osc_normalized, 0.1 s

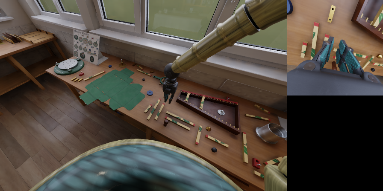R 610 -34 827, -2 -10 -99, -24 -96 11, 18. Base. Head 15 49. Camera 125 19 1393, 63 17 -76, 26 -97 0

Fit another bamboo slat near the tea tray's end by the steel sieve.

[-0.095, 0.104, -0.004, 0.024, -0.009, 0.001, 0.67, 0.000, 0.000, 0.000, 0.000, 0.000]
